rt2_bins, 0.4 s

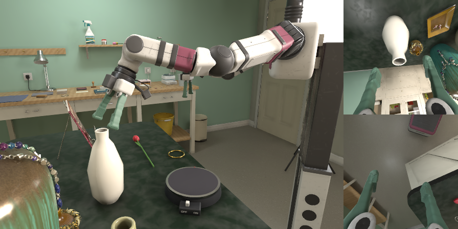R 562 -212 171, 0 0 -100, 0 100 0, 100. L 531 608 254, 25 43 -87, -87 50 0, 99. Camera 120 1103 451, 37 -88 -28, -92 -38 -1

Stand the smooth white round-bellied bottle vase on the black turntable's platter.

0 128 128 128 128 128 128 0 133 135 101 127 129 128 123
